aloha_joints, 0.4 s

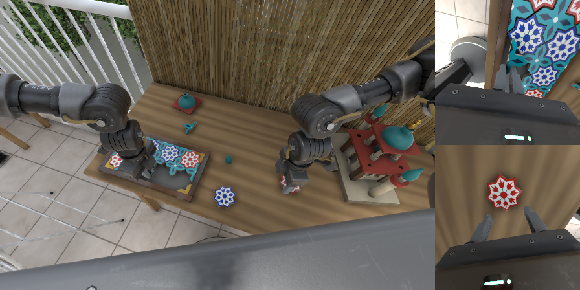R joints 86 38 -119 134 -68 -23 98, 340 -258 47, 0 0 -100, -99 10 0, 69. L joints 88 25 -112 119 -70 -12 64, 416 176 62, 0 0 -100, 89 -46 0, 9. Torso joints 726. Base. Head -8 57. Camera 119 -10 648, 53 -7 -84, -13 -99 0
[1.542, 0.441, -1.961, 2.069, -1.224, -0.211, 1.124, 0.08, 1.510, 0.664, -2.075, 2.337, -1.193, -0.403, 1.709, 0.63, 0.726, 0.000, 0.000, 0.000, -0.135, 1.002]

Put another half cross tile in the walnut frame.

[1.511, 0.442, -1.973, 2.077, -1.217, -0.250, 1.142, 0.00, 1.473, 0.712, -2.083, 2.311, -1.169, -0.435, 1.681, 0.63, 0.726, 0.000, 0.000, 0.000, -0.134, 1.002]
